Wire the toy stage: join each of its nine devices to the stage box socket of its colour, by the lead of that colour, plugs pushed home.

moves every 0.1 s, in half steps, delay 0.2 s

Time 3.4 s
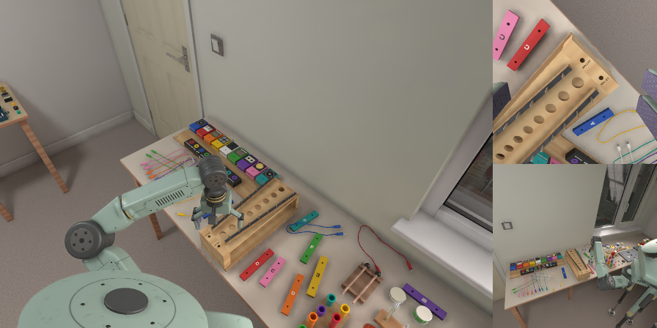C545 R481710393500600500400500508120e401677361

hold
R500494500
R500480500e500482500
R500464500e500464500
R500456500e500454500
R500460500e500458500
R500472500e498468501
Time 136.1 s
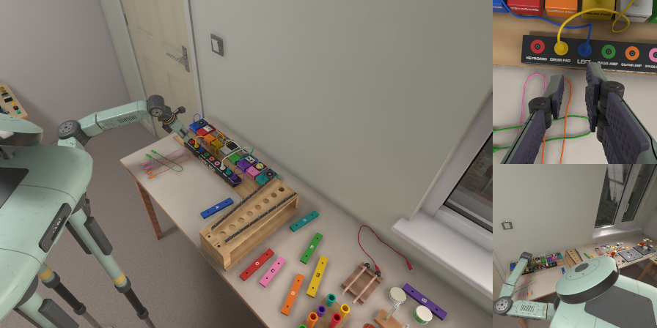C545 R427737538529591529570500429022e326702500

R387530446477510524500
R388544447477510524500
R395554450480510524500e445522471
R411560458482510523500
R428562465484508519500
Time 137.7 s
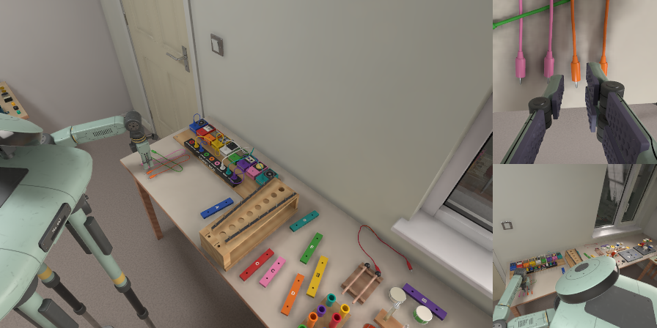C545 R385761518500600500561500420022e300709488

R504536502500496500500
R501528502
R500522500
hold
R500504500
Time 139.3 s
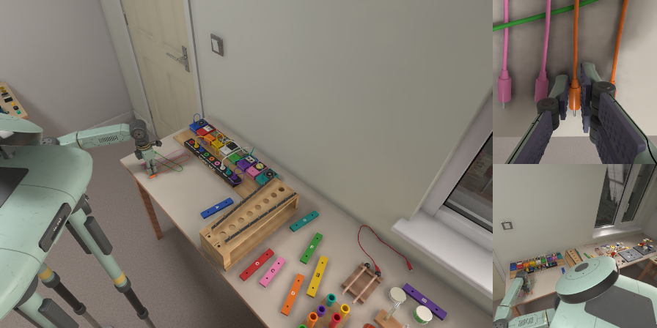C545 R386772520500600500565500424011e301714489

R505424504502502496500
R509404506507502493500
R515384507511504487500e497460495
R521374509514506482500
R524366513518510477500
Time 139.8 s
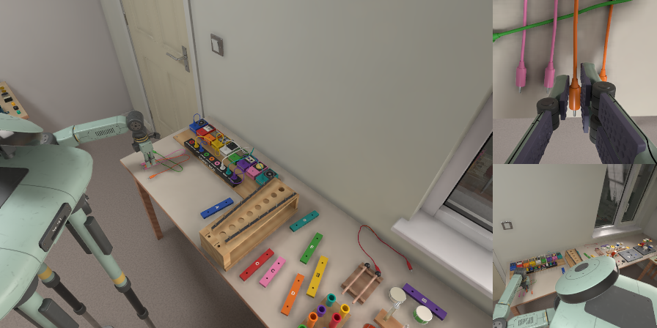C545 R387758520503600502564500423011e301707489

R525368511520514473500
R522364506521522468500
R518364502522528462500
R512362499521532458500e477518485
R509360499520534456500e484526492
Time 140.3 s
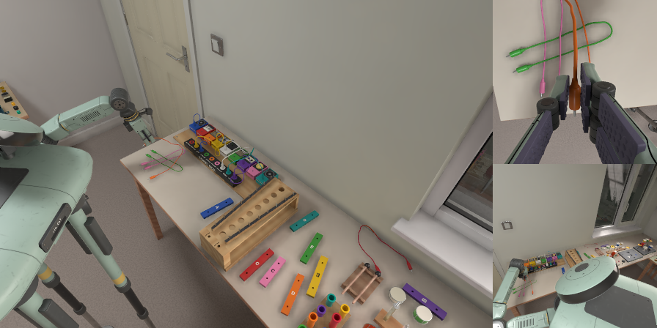C545 R393724523525596516555500416011e298698486

R504364499519532457500e494524499
R502360499516530457500
R502362496512522462500
R505364497509516464500
R509364491508512467500
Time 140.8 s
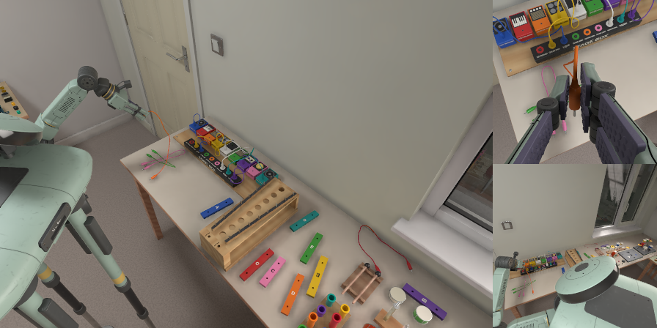C545 R395688522563576519529500404011e295702484

R516366484507508468500
R529384465506506474500
R542404445503504480500
R562434421502502489500
R576462406e525458504
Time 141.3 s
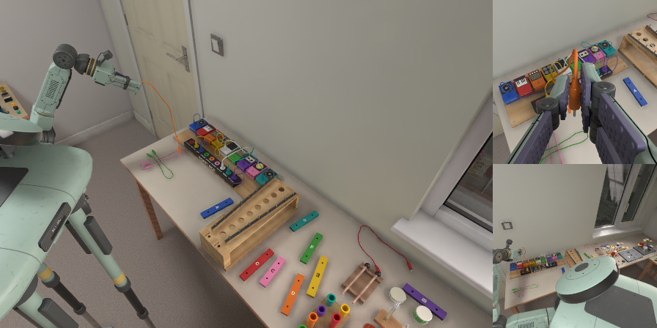C545 R398654518582554516519500402011e300694486

R583492399
R579518401
R570552413
R561584424
R548610443
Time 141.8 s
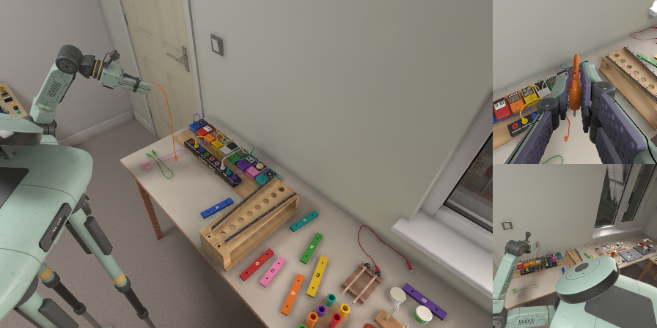C545 R417646494585551517519500402011e306683486

R541624461e490550510
R537630483498500501500e494554512
R537630503498496504500e497544510
R537624528497490507500e503528508
R541618550498484511500e514512512
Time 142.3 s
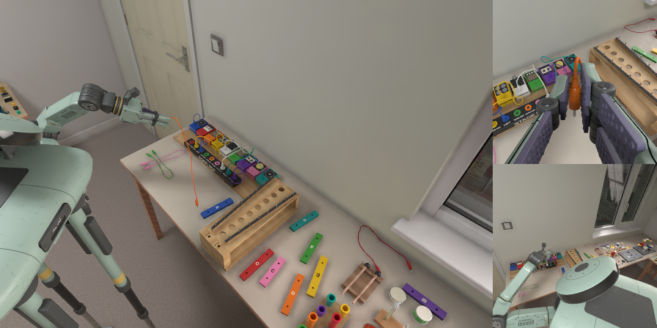C545 R430673480585550516519500402011e304691488

R543610567497480512500
R545606581496478515500
R547594589495478513500
R549586595497480512500
R553580602497482510500
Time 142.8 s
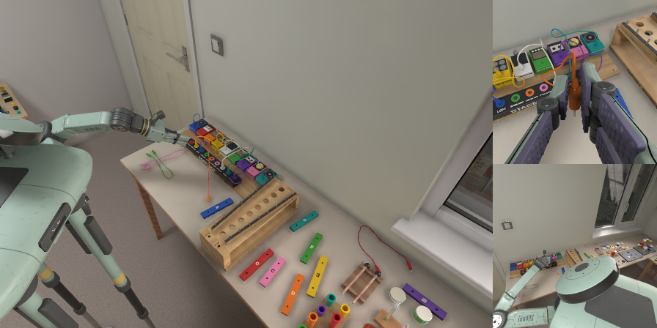C545 R442703493577558525532500405011e309695492

R556578605497484510500
R556578605499486508500
R552580600499490506500
R546590592500492503500
R538596576
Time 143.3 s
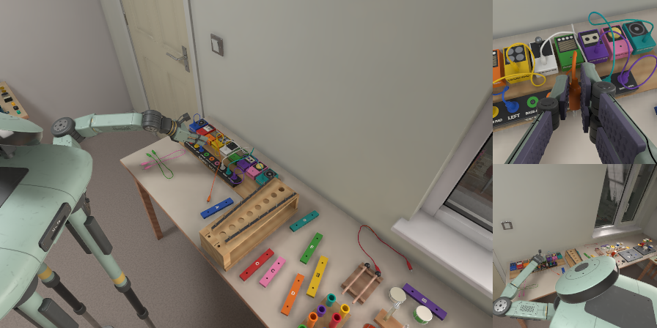C545 R456724518568566533545500410011e325698499

R526600553501498502500
R512596531
R503578515
R500556507
R498530504
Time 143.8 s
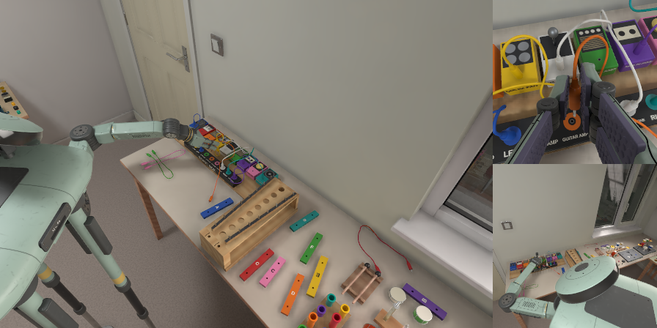C545 R465748534565567535547500412011e335711503

hold
hold
hold
hold
hold
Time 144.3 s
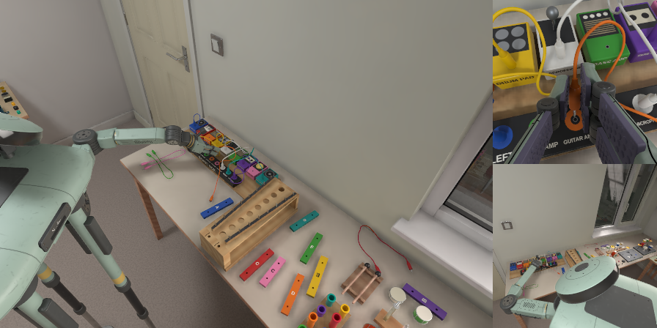C545 R465756535565567535547500412011e335715503

R499510498
R498520497
R498524497
R499518498
R496510498
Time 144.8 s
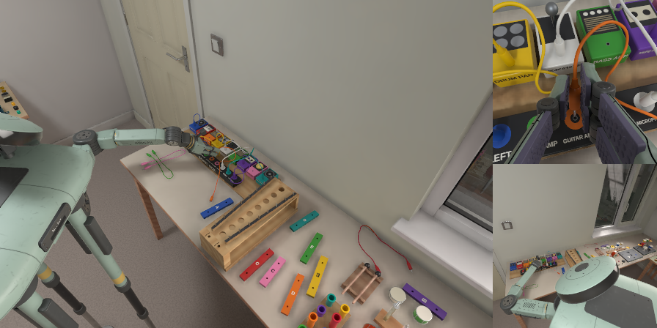C545 R464758535565567535548500412011e335716503

R493506497
R488502494
R481500491498500504500
R477500489494500509500
R477502489492500513500
